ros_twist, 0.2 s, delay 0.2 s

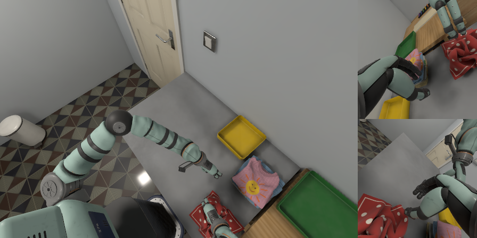R 420 -148 142, 4 10 -99, 29 95 11, 33, tips 13 16 104, 18 62 105, 3 61 105. L 535 -48 149, 5 -12 -99, -39 91 -13, 32, tips 13 -17 104, 18 -62 105, 3 -62 105. Base. Camera 394 -127 983, 22 43 -88, 78 -61 -11

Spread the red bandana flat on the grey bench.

right_twist: {linear: {x: -0.093, y: 0.019, z: -0.068}, angular: {x: -0.15, y: 0.05, z: 0.09}}
right_gripper: {position: 0.033}
right_thumb: {thumb_x: 0.000, thumb_y: 0.000, thumb_z: 0.000}
right_index: {index_x: 0.000, index_y: 0.000, index_z: 0.000}
right_middle: {middle_x: 0.000, middle_y: 0.000, middle_z: 0.000}
left_twist: {linear: {x: -0.058, y: -0.100, z: -0.078}, angular: {x: 0.11, y: 0.05, z: -0.03}}
left_gripper: {position: 0.032}
left_thumb: {thumb_x: 0.000, thumb_y: 0.000, thumb_z: 0.000}
left_index: {index_x: 0.000, index_y: 0.000, index_z: 0.000}
left_middle: {middle_x: 0.000, middle_y: 0.000, middle_z: 0.000}
cmd_vel: {linear: {x: 0.000, y: 0.000}, angular: {z: 0.00}}
